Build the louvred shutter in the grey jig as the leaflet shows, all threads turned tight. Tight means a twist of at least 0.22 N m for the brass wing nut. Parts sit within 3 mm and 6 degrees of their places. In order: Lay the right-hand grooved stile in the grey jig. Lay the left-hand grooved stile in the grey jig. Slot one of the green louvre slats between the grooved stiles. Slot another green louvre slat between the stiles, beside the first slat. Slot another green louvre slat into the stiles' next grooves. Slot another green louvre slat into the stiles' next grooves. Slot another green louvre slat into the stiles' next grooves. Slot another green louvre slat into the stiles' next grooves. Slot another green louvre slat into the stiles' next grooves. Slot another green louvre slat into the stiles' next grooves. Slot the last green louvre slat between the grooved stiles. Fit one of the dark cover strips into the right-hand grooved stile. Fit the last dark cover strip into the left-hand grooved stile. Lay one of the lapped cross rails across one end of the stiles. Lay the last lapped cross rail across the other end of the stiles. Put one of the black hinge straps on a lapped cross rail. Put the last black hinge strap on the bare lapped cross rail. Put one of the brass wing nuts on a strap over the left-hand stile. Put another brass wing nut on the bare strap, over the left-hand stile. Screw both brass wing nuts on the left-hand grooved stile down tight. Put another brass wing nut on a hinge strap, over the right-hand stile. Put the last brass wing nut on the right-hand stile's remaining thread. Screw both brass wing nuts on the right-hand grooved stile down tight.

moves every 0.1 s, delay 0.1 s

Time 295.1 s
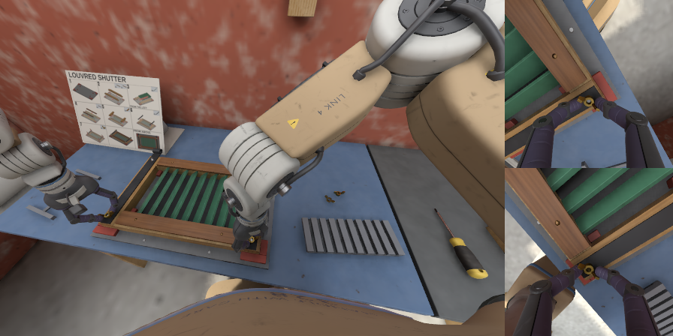C549 R500613284500600499586500551019t500482646i500517647e543515300 L394613302500600500419500441018t500518646i500483647e370521260

R501499499501563500500 L501499499500564500500i500501500
R501499499500562500500t500501500e501508503 L501499499500563500500
R501499499500563500500 L501498499500563500500i500501499e500502501
R501499500500563500500i500498500 L501498499500563500500
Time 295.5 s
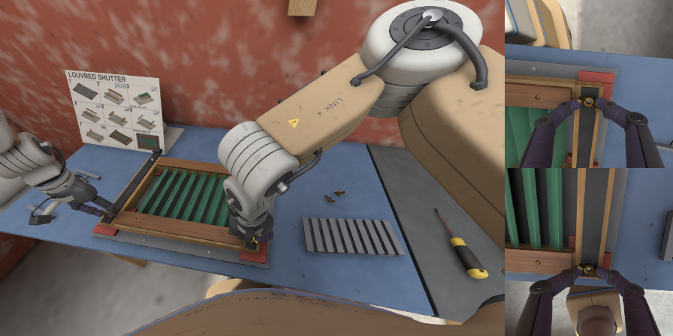C549 R500613284500600500594500466019t500482646i500517647e544518301 L394613302500600500404500526018t500518646i500483647e370519260

R501499499500563500500t500501499 L501499499500564500500
R501499499500562500500t500501499e500498500 L501498499500563500500i500502499
R501500499500562500500 L501498499500563500500e500501501
R501499499501562500500 L501498499501563499500
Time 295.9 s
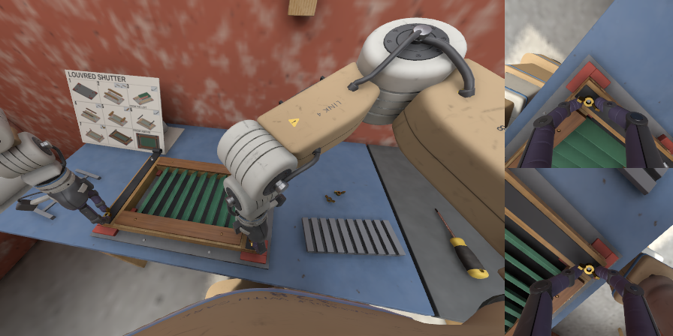C549 R500613284500600500542500409018t500483646i500517647e544520302 L394613302500600499451500587018t500518646i500483647e371519260

R501499499500563500500i500498499e500500500 L501499499500564499500
R501499499500564500500t500501500 L501499499500564500500e500501501
R501499499500564500500i500498499e499502500 L501498499501564500500
R501499499500562500500e499499499 L501498499501562500500
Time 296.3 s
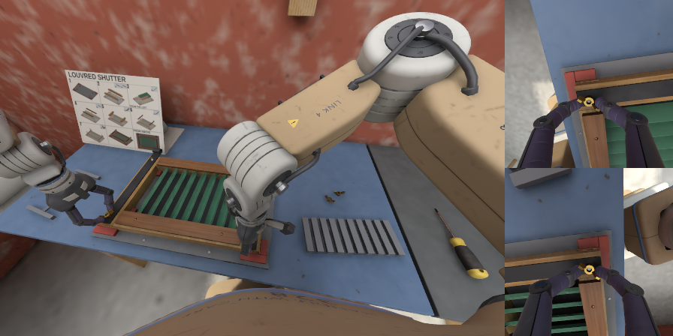C549 R500613284500600500456500410018t500483646i500517647e544520302 L394613302500600500538500593018t500518646i500483647e370520260

R501499499500562500500 L501498499500563500500e501501502
R501499499500563500500e501501501 L502499499500564500500
R501499500500562501500e501498500 L501499499500562500500
R501499499500562500500 L501498499500562500500
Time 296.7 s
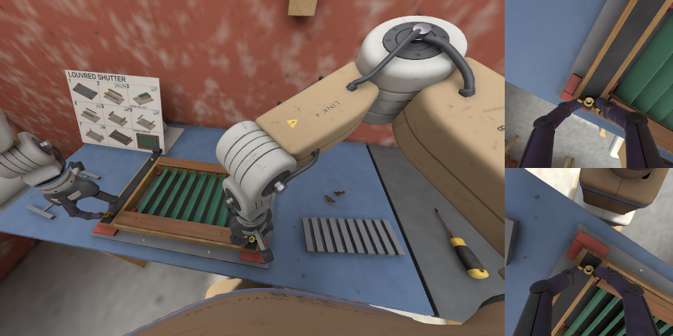C549 R500613284500600500401500488018t500483646i500517647e544520302 L394613302500600500598500518018t500518646i500483646e371519260

R501499499500562500500 L501498499500563500500i500502500
R501497499500549500500 L501497499500549500500t500498499
R502495499501524500500 L501495499500524500500
R501493498500491500500e500491498 L501492499500491500500
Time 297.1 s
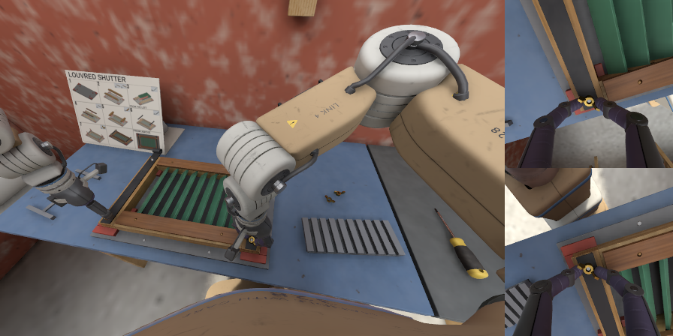C549 R500613284500600500417500555017t500483646i500516646e545522303 L394613302500600500586500450018t500518646i500483647e371518260

R501491499500461500500 L501490499500461500500
R501490499500442500500i500499500 L502490499500443500500
R501491499500437500500i500501500 L502491498500437500500t500501500i500499500
R501494499500438500500t500499500 L501493499500438500500t500501501
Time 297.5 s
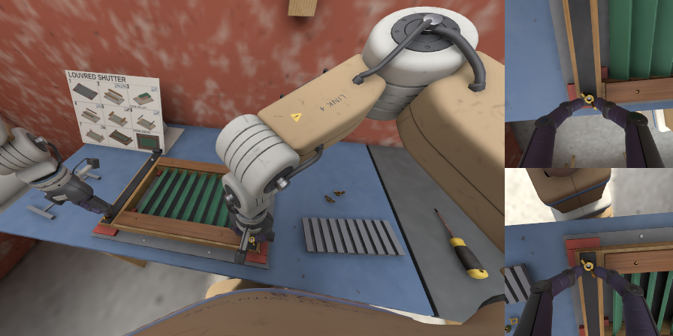C549 R500610284500600500401500517016t500483646i500515646e545518302 L394610302500600500599500488015t500516645i500485647e370518260

R502496499500438500500 L501496499500437501500e500499500
R502498499500436500500 L501498499500437501500e502498502
R501499499500437500500 L502498499500437501500
R501499499500438500500 L501498499500438500500
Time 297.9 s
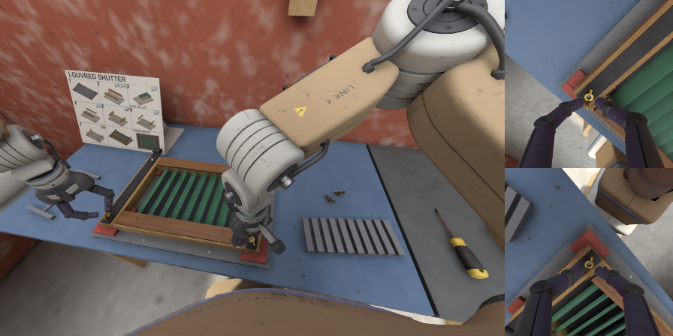C549 R500608284500600500425500434018t500482646i500516646e545513300 L394608302500600500571500570017t500517646i500484647e370518259

R501499499500438500500 L501498499500438500500
R501499499500438500500 L501499499500438500500
R501499499500438500500 L501499499500438501500e500503502
R501499499500436500500 L501499499500436501500
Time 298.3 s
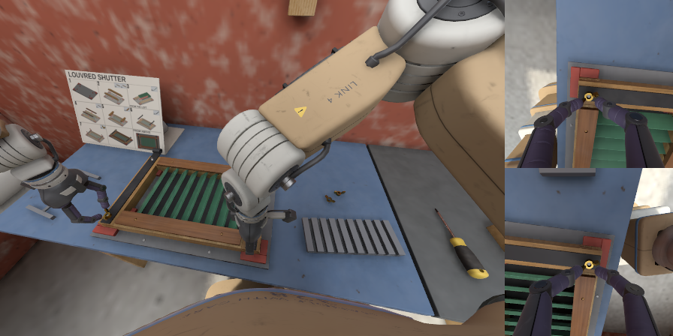C549 R500609284500600500502500400018t500482646i500517646e544510299 L394608302500600500492500600017t500517646i500484647e369521259

R501499499500436500500e496489493 L501498499500436500500
R502505499500438500500 L501504498500438500500
R501512499500437500500 L501512498500437500500e500508503
R501512499500454500500 L502512499500453500500
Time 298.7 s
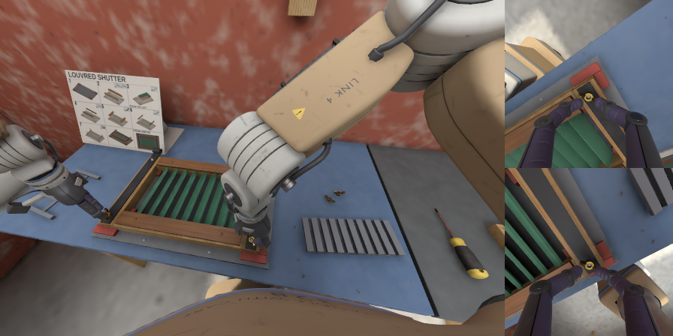C549 R500609284500600500580500440018t500482646i500517646e542507296 L394609302500600500417500555017t500517646i500484647e369523259

R501506499500477501500 L501506500500476500500
R502501499500494501500
R502499499
hold
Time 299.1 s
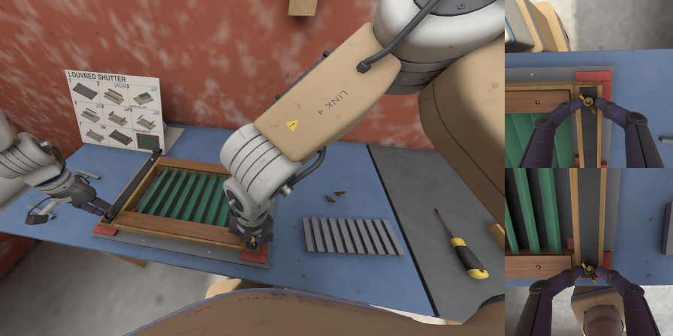C549 R500613284500600500598500478018t500482646i500517646e541508296 L394613302500600500401500516017t500517646i500484647e369525260

R500498499500516500500 L502498498500516500500
R500499499500539500500 L502498499500540500500
R501499499500556500500 L501498499500557500500
R502499499500561500500e502509505 L501499499500561500500e502495502
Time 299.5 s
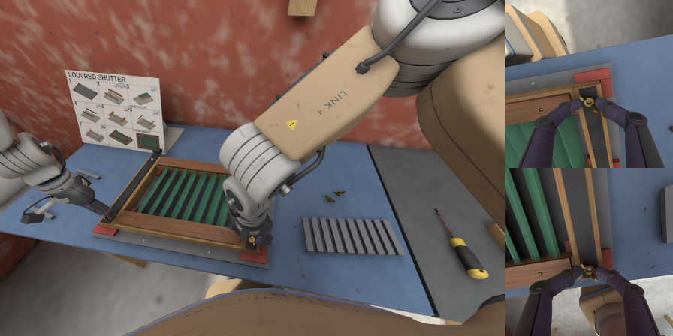C549 R500613284500600500584500447018t500482646i500517646e542510298 L394613302500600500413500549017t500517646i500484647e369524260

R501499499500564500500 L501499499500563500500
R501499499500563500500t500501500 L501498499501562500500
R501499499500562500500 L501498499501562500500
R501499499500564500500e501509504 L501498499500564500500e503495502
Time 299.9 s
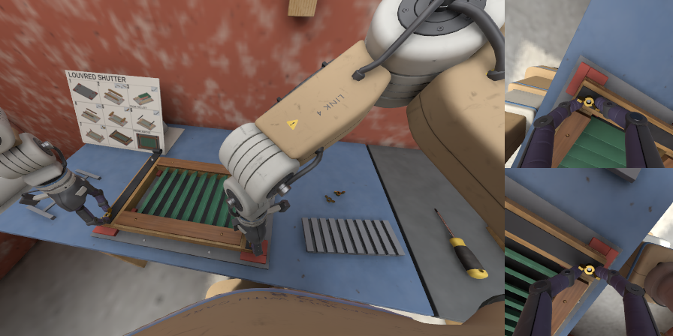C549 R500613284500600500523500403019t500482646i500517646e543513299 L394613302500600500471500596018t500517646i500483647e369523260

R501499499500563500500 L501499499500563500500t500500499
R501499499501563500500 L501499499500564500500
R500499499500562500500i500499500 L501498499500562500500e503495502
R500499499500563500500 L501498499500563500500
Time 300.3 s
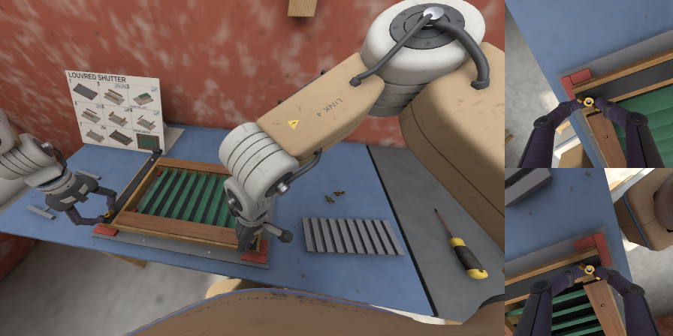C549 R500613284500600500430500428018t500482646i500517646e544518301 L394613302500600500566500575018t500518646i500483647e370521260

R501499499500564500500 L501498499500564500500t500499500
R501499499500563500500t500501500e500502501 L501498499500563500500e500502501
R501499499500563500500e499496499 L501498499500562499500
R501499499500563500500 L501499499500563499500
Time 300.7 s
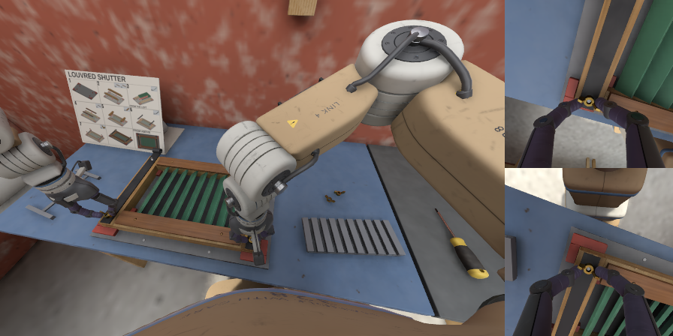C549 R500613284500600500400500498018t500482646i500517647e544521302 L394613302500600500600500507018t500518646i500483647e370520260

R501498499500547500500 L501497499500547500500
R502495499500525500500 L501494499500525500500
R501492499501492500500 L501492499500492500500t500498500
R501491499501461500500i500499500e499487496 L501491499500461500500
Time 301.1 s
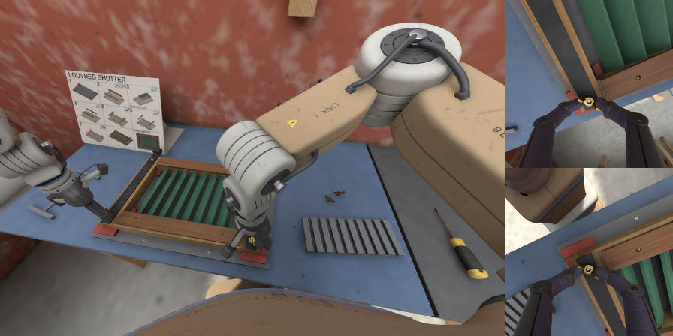C550 R500612284500600500419501559019t500482646i500517647e544521302 L394612302500600500584500446019t500518646i500483647e370519260

R501491499500443500500e500483495 L501490499500443501500
R502491499499438500500e501484495 L501490499500438501500t500501500
R502493499500437500500e501489497 L502493499500437500500t500501500e500498500
R501496499500438500500e500495498 L502496498500438500500e500497500
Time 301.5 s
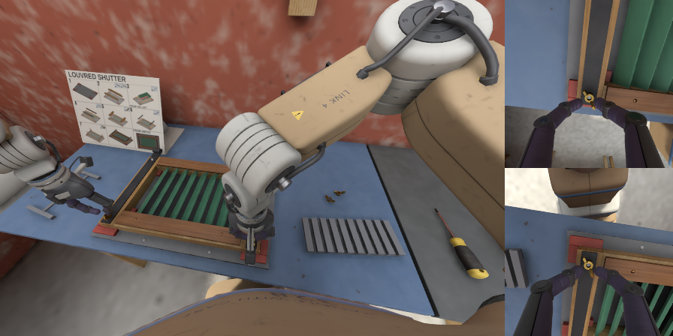C549 R500609284500600500401500485017t500483646i500516647e545514300 L394609302500600500598500521017t500517646i500483647e370519259

R500498499500437500500e499495498 L501498499500438501500
R501499499500437500500 L501499499500437501500
R502499499500437500500 L501498499500437500500
R502499499500436500500e498490495 L501498498500436500500
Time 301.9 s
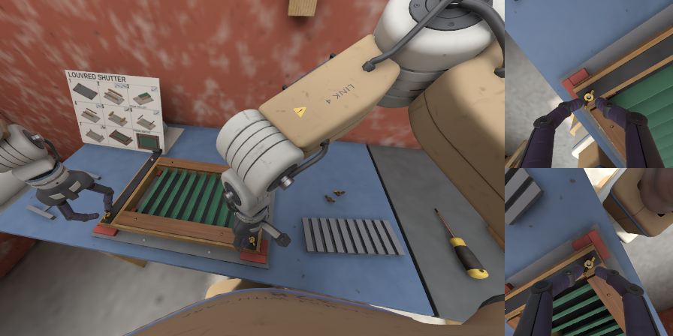C549 R500609284500600500450500413017t500483646i500516647e544512299 L394609302500600500545500589018t500517646i500483647e369520259

R501499498500438500500 L501498499500438501500
R501499499500437500500 L502499499500437501500
R501499499500436500500 L501499499500436500500e501503502
R501500500500438500500 L501499499500438500500e501498501
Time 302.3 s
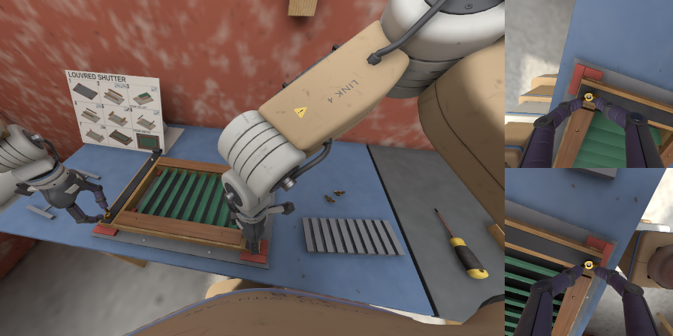C549 R500609284500600500526500403017t500483646i500516647e543509298 L394608302500600500469500595018t500517646i500483647e369522259

R501505499500437500500 L501504499500436500500
R501512499500438500500e491498495 L501512499500437500500
R501513499500452501500 L501513499500452500500
R501506499500477501500 L501506499500477500500
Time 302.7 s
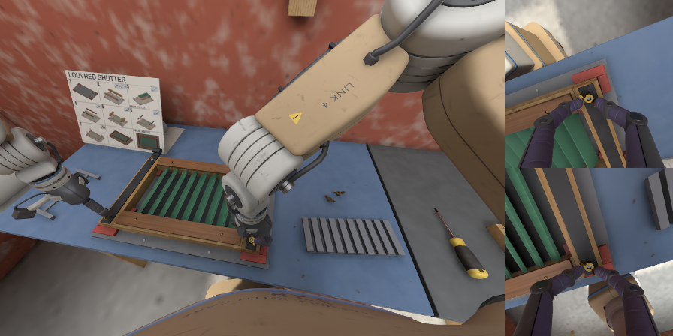C549 R500611284501600500591499458017t500483646i500516647e541507296 L394611302500600500407500536018t500517646i500483647e369523259

R502500499500494500500
hold
hold
R501499499500505500500 L501498499500504500500
